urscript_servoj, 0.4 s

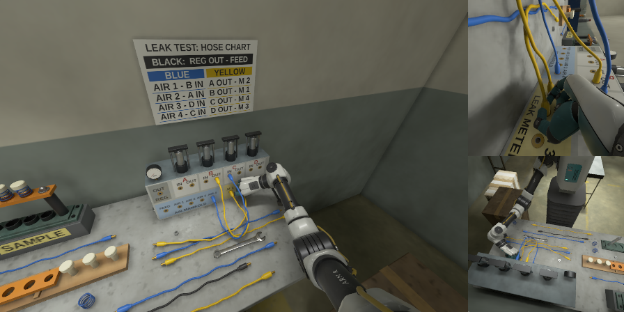R joints 35 25 66 74 -75 -125, 625 -294 887, 73 13 -67, -13 99 6, 3, tips 24 35 106, 18 60 108, 7 45 63, -10 44 56, -22 42 51. Torso joints 378. Base. Head -22 33. Camera 80 -37 1499, 77 -31 -56, -38 -93 0
servoj([0.6161, 0.4301, 1.1533, 1.2981, -1.3072, -2.1761])
rq_move(248)
set_thumb([0.024, 0.035, 0.106])
set_index([0.018, 0.060, 0.108])
set_middle([0.007, 0.045, 0.063])
set_ring([-0.010, 0.044, 0.056])
set_little([-0.022, 0.042, 0.051])
set_torso([0.378])
set_base([0.000, 0.000, 0.0000])
set_head([-0.3847, 0.5779])

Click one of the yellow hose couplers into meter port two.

servoj([0.6436, 0.4237, 1.1158, 1.2907, -1.2981, -2.1951])
rq_move(255)
set_thumb([0.022, 0.060, 0.088])
set_index([0.024, 0.034, 0.089])
set_middle([0.007, 0.045, 0.062])
set_ring([-0.010, 0.044, 0.055])
